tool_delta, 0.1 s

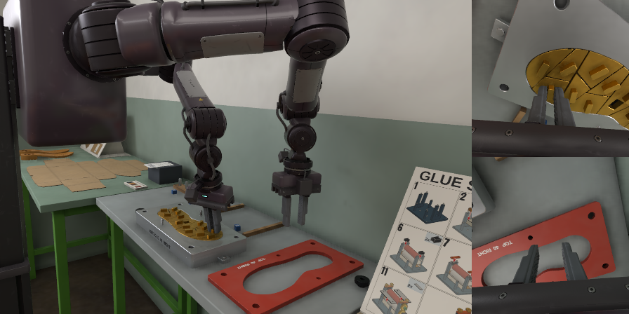R 153 305 790, 0 100 0, 94 1 34, 31. L -46 349 838, 11 97 22, -89 0 46, 10. Base. Camera 399, 1 19 98, 100 -3 0

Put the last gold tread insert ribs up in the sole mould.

R500500500 L501500501500500500513 B500500500
